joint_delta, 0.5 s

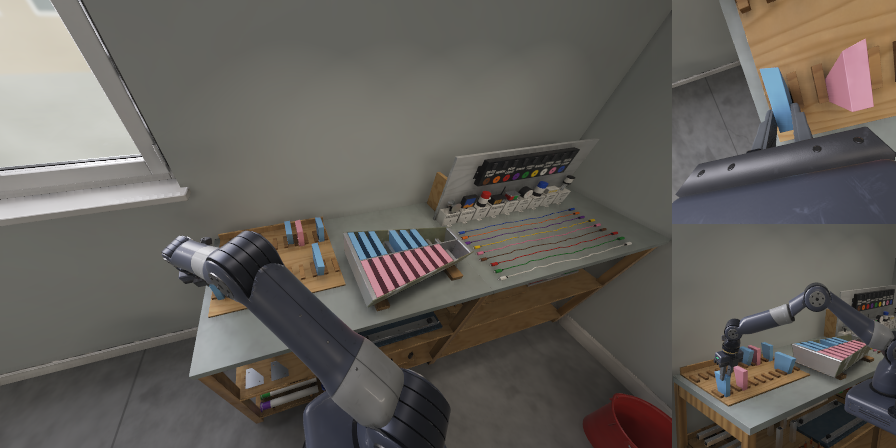R joints -43 66 45 -12 59 47, 580 424 96, 26 0 -96, 1 -100 0, 22. Torso joints 576. Base. Camera 23 133 760, 73 -20 -65, -26 -97 0

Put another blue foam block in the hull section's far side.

R502465494508537489496 B500500500
